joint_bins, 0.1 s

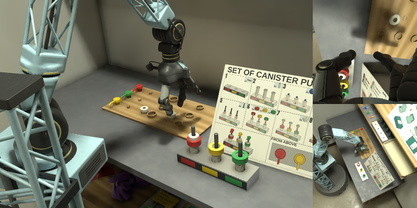R joints 43 16 17 128 -9 38 -7, 485 -229 991, -1 0 -100, 97 -22 -1, 46, tips 0 -36 176, 30 125 157, 0 33 178, -30 118 163. Torso joints 503. Camera -602 -660 1637, 80 37 -48, 37 -92 -10

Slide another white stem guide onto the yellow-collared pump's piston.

120 135 127 123 125 126 137 77 128 128 128 128 128 128 128 128 128 128 128 128 128
